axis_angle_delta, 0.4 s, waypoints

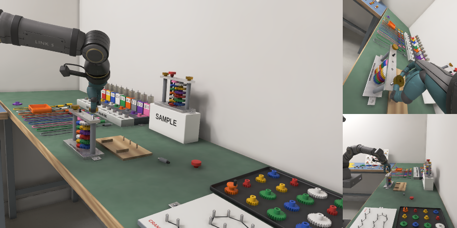R 568 -153 138, 0 0 -100, 49 87 0, 11, tips 14 22 91, 15 55 92, 5 37 53. Base. Camera 219 -946 333, 61 76 -22, 79 -61 7

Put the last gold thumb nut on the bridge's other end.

position: -0.1 0.0 -0.9; rotation: 0.18 0.98 -0.05 0.8; gripper: 0.0; thumb: 0.0 0.6 -0.2; index: 0.1 -0.7 -0.3; middle: 0.0 0.0 0.1
base: 0.0 0.0 0.0
